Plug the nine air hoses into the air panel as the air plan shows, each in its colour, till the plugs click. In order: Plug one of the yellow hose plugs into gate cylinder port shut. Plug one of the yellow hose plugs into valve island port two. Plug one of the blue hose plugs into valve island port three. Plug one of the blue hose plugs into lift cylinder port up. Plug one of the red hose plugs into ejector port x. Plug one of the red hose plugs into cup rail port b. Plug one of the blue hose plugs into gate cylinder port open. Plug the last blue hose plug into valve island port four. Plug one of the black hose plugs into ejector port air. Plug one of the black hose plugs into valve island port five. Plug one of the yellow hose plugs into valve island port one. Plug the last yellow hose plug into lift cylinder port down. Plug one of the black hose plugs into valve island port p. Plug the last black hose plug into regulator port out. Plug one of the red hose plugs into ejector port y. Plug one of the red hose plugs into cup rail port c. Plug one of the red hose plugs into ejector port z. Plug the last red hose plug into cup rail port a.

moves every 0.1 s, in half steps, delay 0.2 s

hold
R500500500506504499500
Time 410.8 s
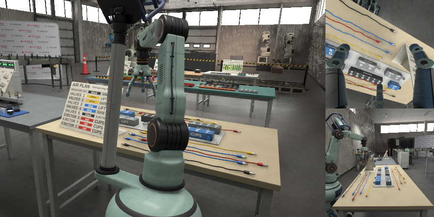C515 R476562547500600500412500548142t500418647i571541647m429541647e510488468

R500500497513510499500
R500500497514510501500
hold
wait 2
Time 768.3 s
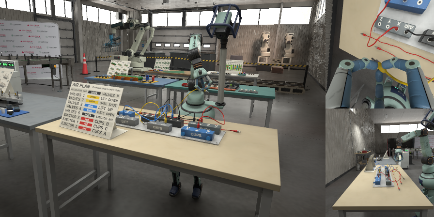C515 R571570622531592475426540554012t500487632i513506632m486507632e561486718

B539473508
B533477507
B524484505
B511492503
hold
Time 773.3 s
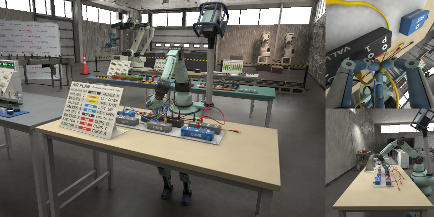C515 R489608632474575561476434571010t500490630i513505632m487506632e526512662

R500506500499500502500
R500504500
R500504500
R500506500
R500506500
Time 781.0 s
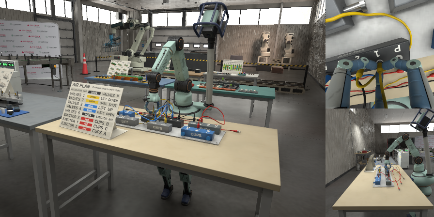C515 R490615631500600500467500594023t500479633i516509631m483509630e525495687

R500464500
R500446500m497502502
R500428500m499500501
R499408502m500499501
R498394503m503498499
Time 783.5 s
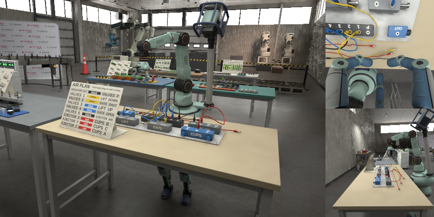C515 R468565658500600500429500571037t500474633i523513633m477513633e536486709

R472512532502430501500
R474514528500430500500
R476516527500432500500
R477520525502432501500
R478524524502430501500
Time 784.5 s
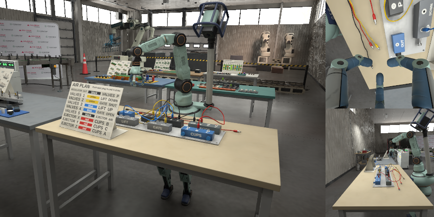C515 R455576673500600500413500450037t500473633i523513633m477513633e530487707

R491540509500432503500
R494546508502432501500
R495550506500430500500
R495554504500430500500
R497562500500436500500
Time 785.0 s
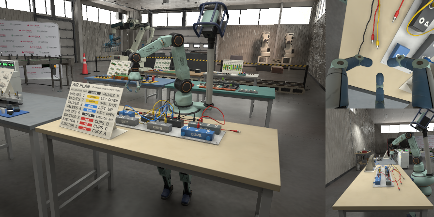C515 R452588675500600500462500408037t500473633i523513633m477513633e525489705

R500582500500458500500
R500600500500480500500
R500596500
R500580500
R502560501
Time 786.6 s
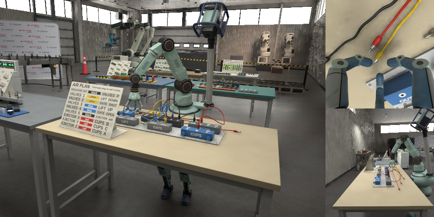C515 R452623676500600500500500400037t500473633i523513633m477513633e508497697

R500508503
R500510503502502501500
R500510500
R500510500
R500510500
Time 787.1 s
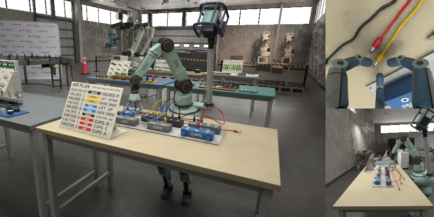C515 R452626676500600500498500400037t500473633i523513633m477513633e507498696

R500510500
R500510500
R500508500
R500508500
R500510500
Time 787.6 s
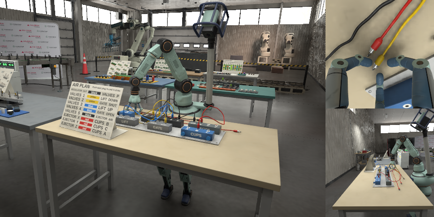C515 R452628676500600501498501400037t500473633i523513633m477513633e505499695

R500510500
R500510500
R502508501
R500500500
Ri501500500
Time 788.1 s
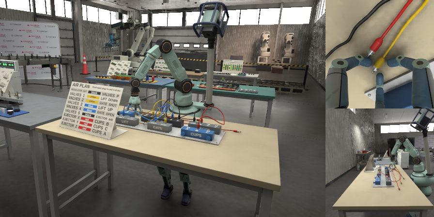C515 R452631676500600501498501400037t500473633i522513632m477513633e504500695

hold
hold
hold
hold
R502498501t500503500i498499500m502498500
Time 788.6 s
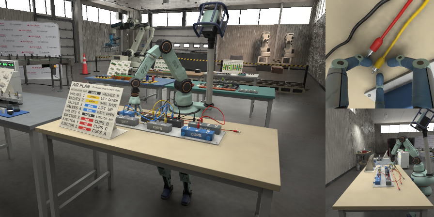C515 R452631676500600501498501400037t500473633i523513632m477513633e504500695

R502496501t500505500i496498500m504497500
R500498500t500505500m504497500
Rt500504500i496498500m505498500
Rt500503500i496497500m505498500
Rt500503500i496497500m505498500
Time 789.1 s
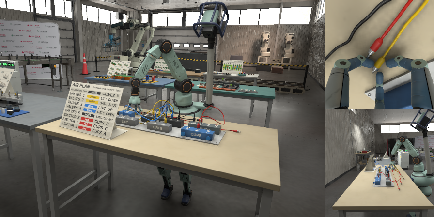C515 R452630676500600501498501400028t500479633i519511632m481511633e504500695

Rt500503500i496497500m505497500
Rt500504500i496498500m504497500
Rt500504500i496498500m504497500
Rt500500499i499500500m501499500
Rt500501498i498498498m503498497
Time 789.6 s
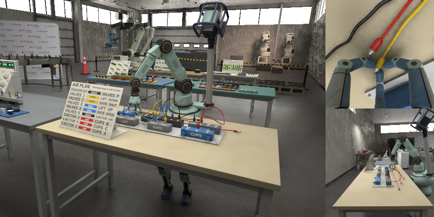C515 R452630676500600501498501400017t500483633i514509633m487508633e504500695

Rt500503497i495497496m506496495
Rt500505496i494496495m507496494
Rt500505497i495497497m505496496
Rt500506498i497496499m504496498
Ri498496499m502496499
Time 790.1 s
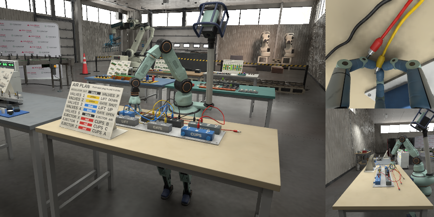C515 R452630676500600501498501400011t500483631i510508630m491507630e504500695

hold
Rt500505497i499495498m502495498
R499494502
R496484502i500496498m501496498
R488478506500504500500t500504498i501496499m500497499
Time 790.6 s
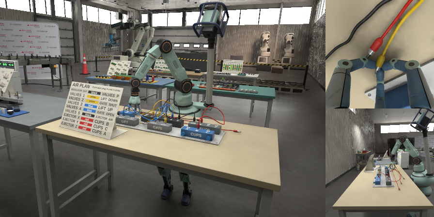C515 R452630676500600501498501400011t500483632i510507631m491506631e504500695

R475476514498510499500
R461482523498518499500t500504497
R449492530500526500500t500505497m499496499
R445502532500526500500
R453510528499520502500
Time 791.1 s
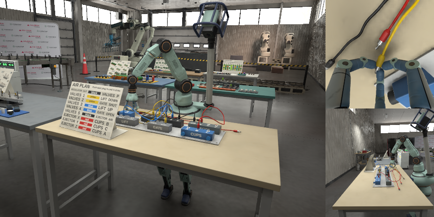C515 R444625681500600500485500401011t500483632i511507631m491507631e502500698

R466516520499514502500
R482520511
R492516504
hold
hold
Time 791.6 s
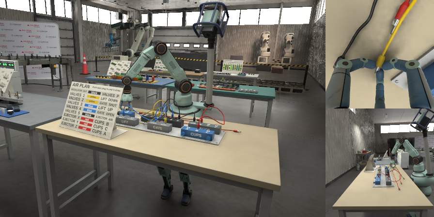C515 R436629686500600499475499403012t500483632i511507631m490506631e496504699

hold
hold
R500500500503500500500t500504498i501497500m500497500
R501500498t500501499i500499500m500499500
Rt500499500i501500500m499500500
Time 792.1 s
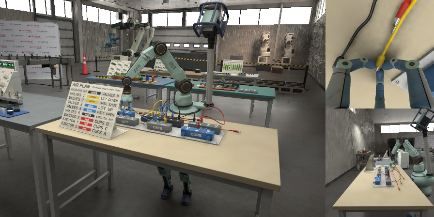C515 R436629686500600500475500403012t500483632i511507631m490506631e496504699

Rt500497500i503502500m497501500
R500490500t500495500i505503500m495502500
R500478500502496501500t500491500i510505500m489506500
R500472500506486499500t500495500i508504501
R500472500511472498500t500498500m493504501
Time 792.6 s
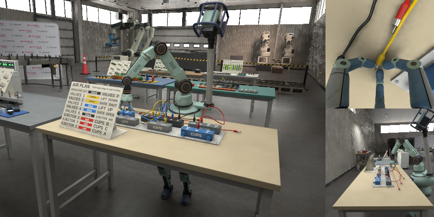C515 R436627686500600501476501403023t500477632i516510631m485509632e497503699

R498478499518456499500t500501500
R502484497523442499500
R505488496523438502500
R507488497525436506500
R510492497526436509500
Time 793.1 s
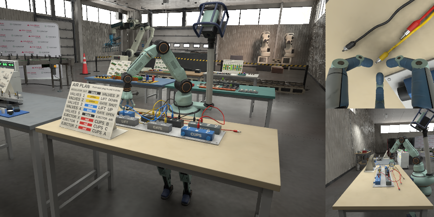C515 R436621686496599517519517403033t500475632i521512632m479512633e501502696

R514496498525436510500
R514500501521436512500
R514504501518438516500
R514506501518438520500
R514508501515438521500
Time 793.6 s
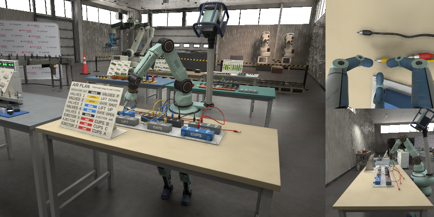C515 R439620686471592527566540436033t500475632i521513632m479512633e509498694

R514508501511446518500
R513508502509452519500
R512508501507460515500
R507504497503478507500
R501500498500492503500
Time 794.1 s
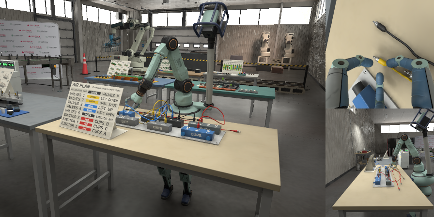C515 R442622686446582516579557477033t500475632i521513632m479512633e515495695

R499500502
hold
hold
Rt500503500i498499500m502499500
R497502500t500503499i498499499m502498499
R494504501500498500500t500502500i499499500m501499500
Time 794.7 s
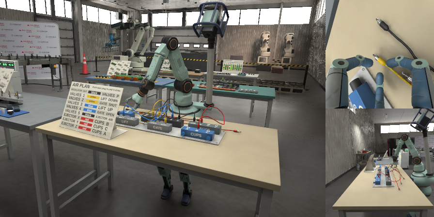C515 R442622686444582514579558480033t500476632i521512632m479512633e515495695

R492506501i499499499m502499499
R493506503500498500500i500500501m501500501
R494508501i498499499m502499499
R494508501500498500500i500500501m500500501
R493506500500496500500t500501499i498499499m502499499
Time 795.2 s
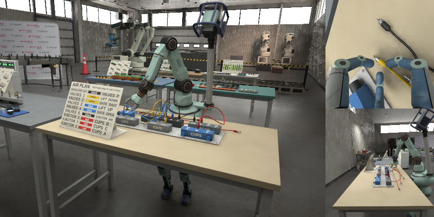C515 R441624686444582513580558481028t500478632i519511632m481511632e513496694

R492506501500496500500t500501500i500500501m500500501
R492506501i498499499m502499499
R493506500500498500500i500500501m500500501
R496508499
R499510502m499500500
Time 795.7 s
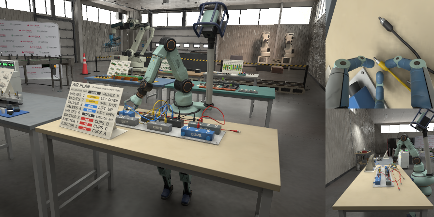C515 R439626686444582512580557483026t500479632i518511632m482510632e511497694

R499510502
R500510500
R500510500
R500510500
R500500500
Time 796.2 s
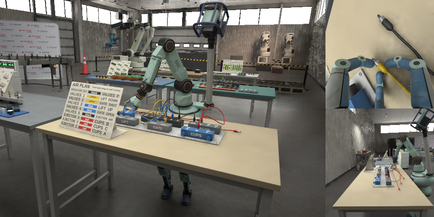C515 R438628686444582512580557484026t500479633i518511633m482510632e509499693

Rm500501501
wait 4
Rt500501500i499499500m501500500
R502500501t500505500i495498500m505498500
R504500501
Rt500504500i495497500m505498500
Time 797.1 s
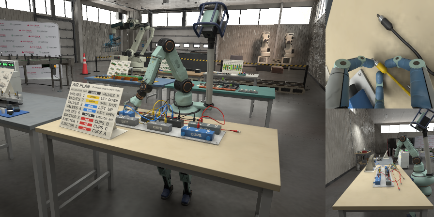C515 R438628686444582512580557484025t500479632i518510633m482510633e509499693

Rt500504500i496497500m505497500
Ri495497500m502498500
Rt500504500i500500499m500500499
Rt500504500
Rt500500499i497499498m503499498
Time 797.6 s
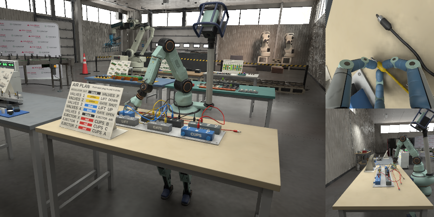C515 R439628686444582512580557484013t500486633i513507634m486507634e509499693

Rt500501498i494497497m506497497
Rt500501498i493496497m507496497
R500502500t500502498i492497496m508497496
Rt500502499
R500500500t500502499i491498495m509497495
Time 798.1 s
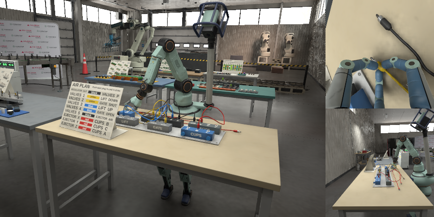C515 R439628686444582512580557484011t500488631i513505633m486506633e509499693

R500492497i490497494m510497494
R499478492
R499458484499498502500
R501440478498500503500i490498494
R501422471495500506500
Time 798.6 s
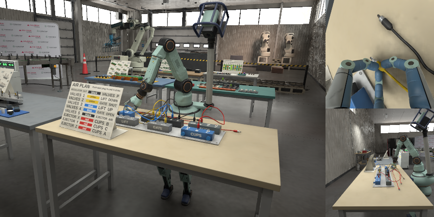C515 R439625685444582512580558484010t500489630i513504633m486505633e513496694

R500406466490500510500t500501501i489499494
R500398466487502511500
R500392463485504511500
R498398462482508504500m510498493
R495410462480512493500m511498493
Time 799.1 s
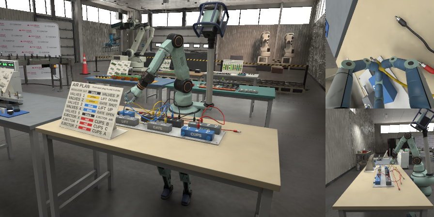C515 R439601676437578505575562478010t500490630i513505633m486505633e531488704

R495416456477516484500i489498493
R492420443472520474500
R492424425466520465500i489499493
R489442410463520459500t500499501
R486464401463518456500
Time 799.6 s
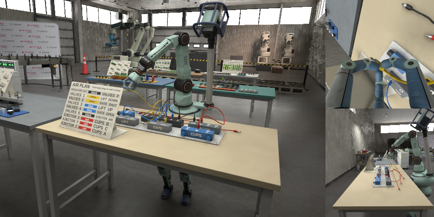C515 R438577663447585496577545454009t500490630i513505633m487506633e536486708

R487486399464518454500i488499493
R493496401464518451500
R506502403465520450500
R523504408466522448500
R546506420469522450500
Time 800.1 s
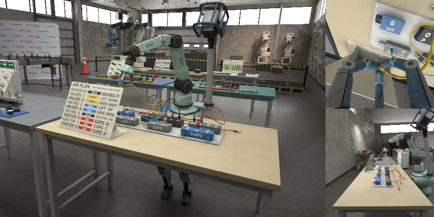C515 R437569635484594472575493434010t500489631i513504633m487506633e517493697

R563516430469524450500
R568542443470524453500i488500493
R561574457475524457500
R540600475480524463500m510496493
R523612489486520472500
